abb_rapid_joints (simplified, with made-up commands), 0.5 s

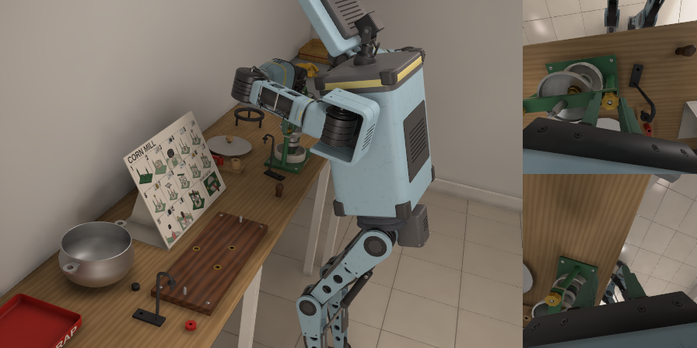R joints 99 92 -80 137 90 -90 94, 299 -392 180, 0 0 -100, -76 -65 0, 42. L joints 113 -5 -96 95 -86 83 88, 348 -112 167, 0 -1 -100, 20 98 -1, 29. Torso joints 468. Base. Camera -445 1727 1020, 38 -80 -47, -87 -48 10
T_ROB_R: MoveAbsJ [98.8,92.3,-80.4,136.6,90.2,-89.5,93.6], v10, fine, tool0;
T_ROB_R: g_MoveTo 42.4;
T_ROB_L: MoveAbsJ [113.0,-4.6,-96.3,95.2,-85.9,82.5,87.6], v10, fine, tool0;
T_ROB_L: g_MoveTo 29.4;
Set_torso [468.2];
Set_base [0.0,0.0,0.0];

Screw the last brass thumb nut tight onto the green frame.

T_ROB_L: MoveAbsJ [111.9,-4.7,-95.4,95.2,-87.1,83.9,39.8], v10, fine, tool0;
T_ROB_L: g_MoveTo 21.1;
Set_base [-0.1,0.0,0.0];
